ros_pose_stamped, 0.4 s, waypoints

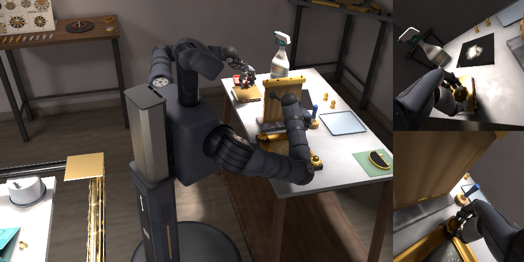R 601 -20 804, 0 1 -100, 99 12 0, 16, tips 13 31 124, 22 63 126, 4 61 124, -12 58 121, -28 60 110. L 607 337 850, 0 0 -100, -100 1 0, 40, tips 15 -20 124, 21 -74 125, 4 -75 125, -12 -69 122, -28 -71 109. Base. Camera -561 -975 1887, 44 67 -60, 83 -56 -2
right_pose: {position: {x: 0.6011, y: -0.0202, z: 0.8039}, orientation: {x: -0.664, y: -0.747, z: -0.005, w: 0.002}}
right_gripper: {position: 0.0164}
right_thumb: {thumb_x: 0.0134, thumb_y: 0.0309, thumb_z: 0.1242}
right_index: {index_x: 0.0215, index_y: 0.0632, index_z: 0.1256}
right_middle: {middle_x: 0.0038, middle_y: 0.0614, middle_z: 0.1244}
right_ring: {ring_x: -0.0124, ring_y: 0.0582, ring_z: 0.1213}
right_little: {little_x: -0.0278, little_y: 0.0599, little_z: 0.1096}
left_pose: {position: {x: 0.6071, y: 0.3367, z: 0.8503}, orientation: {x: 0.705, y: -0.709, z: 0.000, w: 0.000}}
left_gripper: {position: 0.0395}
left_thumb: {thumb_x: 0.0148, thumb_y: -0.0202, thumb_z: 0.1241}
left_index: {index_x: 0.0209, index_y: -0.0743, index_z: 0.1254}
left_middle: {middle_x: 0.0042, middle_y: -0.0752, middle_z: 0.1250}
left_ring: {ring_x: -0.0121, ring_y: -0.0685, ring_z: 0.1216}
left_little: {little_x: -0.0278, little_y: -0.0706, little_z: 0.1092}
base: {forward: 0.0000, left: 0.0000, turn_left: 0.000}

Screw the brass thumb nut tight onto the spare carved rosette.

right_pose: {position: {x: 0.6018, y: -0.0203, z: 0.8051}, orientation: {x: -0.656, y: -0.754, z: 0.002, w: -0.001}}
right_gripper: {position: 0.0238}
right_thumb: {thumb_x: 0.0136, thumb_y: 0.0271, thumb_z: 0.1245}
right_index: {index_x: 0.0214, index_y: 0.0678, index_z: 0.1256}
right_middle: {middle_x: 0.0038, middle_y: 0.0659, middle_z: 0.1245}
right_ring: {ring_x: -0.0124, ring_y: 0.0624, ring_z: 0.1213}
right_little: {little_x: -0.0278, little_y: 0.0640, little_z: 0.1096}
left_pose: {position: {x: 0.6073, y: 0.3368, z: 0.8502}, orientation: {x: 0.705, y: -0.709, z: 0.000, w: 0.000}}
left_gripper: {position: 0.0246}
left_thumb: {thumb_x: 0.0168, thumb_y: -0.0342, thumb_z: 0.1212}
left_index: {index_x: 0.0208, index_y: -0.0648, index_z: 0.1236}
left_middle: {middle_x: 0.0041, middle_y: -0.0702, middle_z: 0.1241}
left_ring: {ring_x: -0.0122, ring_y: -0.0694, ring_z: 0.1216}
left_little: {little_x: -0.0277, little_y: -0.0711, little_z: 0.1091}
